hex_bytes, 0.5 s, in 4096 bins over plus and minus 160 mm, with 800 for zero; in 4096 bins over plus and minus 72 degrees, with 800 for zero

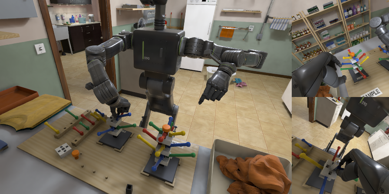R -131 468 621, -14 99 7, 47 0 88, 0, tips 15 36 124, 16 57 125, 6 44 67, -10 40 59, -20 38 54. L 236 333 553, -41 91 -8, 40 26 88, 18, tips 15 -24 124, 16 -70 125, 6 -44 74, -10 -40 66, -22 -39 60. Base. Camera 644, 1 50 86, 100 -2 0

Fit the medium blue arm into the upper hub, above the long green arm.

7E8802894800800800FFF800800800800800800800800800800800800800800800800800800800800800D10800800800800800800800800800800800800800800800800800800
